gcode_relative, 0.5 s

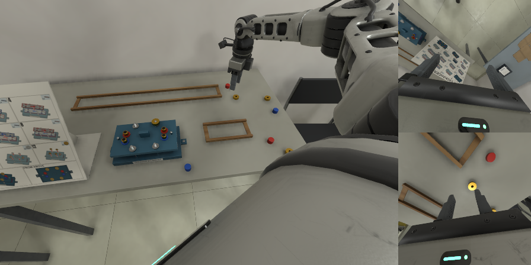R 482 -508 915, 0 0 -100, 42 -91 0, 46. L 411 368 1353, 0 0 -100, 0 100 0, 110. Base. Head -36 52. Camera 100 -44 1329, 50 -36 -79, -59 -81 0

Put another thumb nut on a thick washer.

T1 G91 G1 X-2.1 Y-21.1 Z-34.3 A0.2 B-0.1 C11.1 S46.2
